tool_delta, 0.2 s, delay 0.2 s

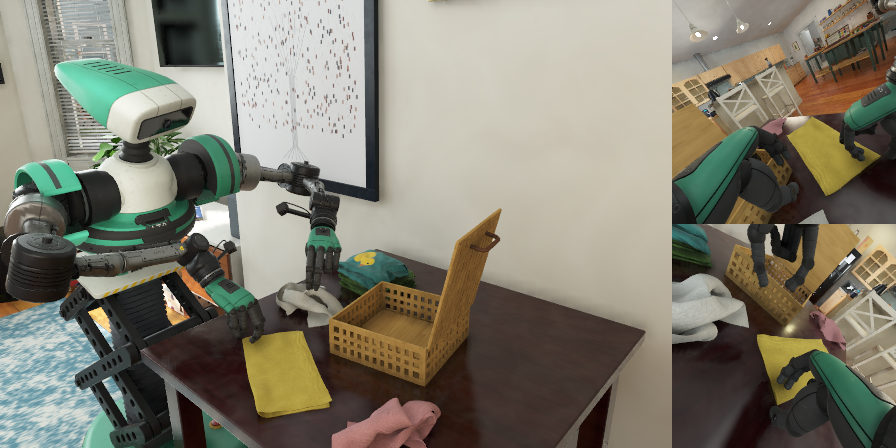R -217 595 1027, 8 100 -5, 87 -9 -49, 32, tips 15 23 124, 23 70 125, 6 70 125, -10 40 66, -22 39 59. L -68 499 1075, -13 91 -39, -10 38 92, 32, tips 15 -23 125, 23 -71 125, 7 -70 125, -10 -40 66, -22 -39 60. Camera 1352, -1 32 95, 100 3 0

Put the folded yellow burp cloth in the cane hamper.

R500505503499500500475t502518496i499492498m499492498r500500495l501500496 L499499500500500500501t500500500i500500500m500500500r500500500l500500500
